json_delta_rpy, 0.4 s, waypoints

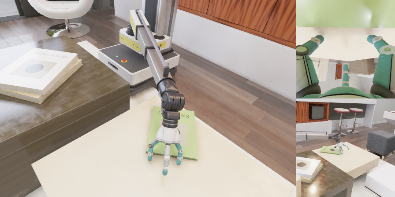R 662 927 41, 44 38 -81, -26 92 29, 119, tips 0 -67 146, 58 33 147, -58 33 147. Camera 1007 1145 712, -54 -53 -65, -74 67 6

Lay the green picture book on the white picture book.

{"arm": {"position": {"x": -0.5, "y": 0.4, "z": -10.7}, "rotation": {"roll": -0.1, "pitch": 0.0, "yaw": 0.0}, "grip": 0.84, "thumb": {"thumb_x": 0.0, "thumb_y": -0.1, "thumb_z": 0.0}, "index": {"index_x": 0.4, "index_y": 0.1, "index_z": -0.1}, "middle": {"middle_x": -0.4, "middle_y": 0.1, "middle_z": -0.1}}}
